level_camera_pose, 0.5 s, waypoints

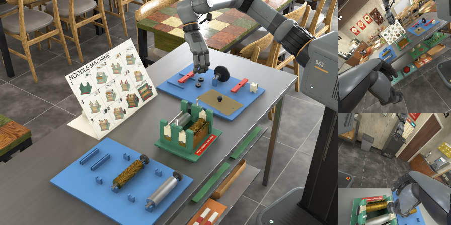R 118 828 1435, -1 100 1, 32 1 -95, 31, tips 17 23 123, 26 70 125, 6 70 125, -15 70 121. L 560 830 868, 1 100 0, 85 0 -53, 41, tips 16 -18 124, 26 -75 125, 6 -76 124, -15 -75 121. Base. Camera 1172, 0 59 81, 100 0 0
R529707609499600501532501405031t500500500i500500500m500500500r500500500 L640708467501600500585500447041t500500500i500500500m500500500r500500500 B500500500

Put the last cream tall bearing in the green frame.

R529707609500600501532501405031 L639708467501600501585500447041 B501500430
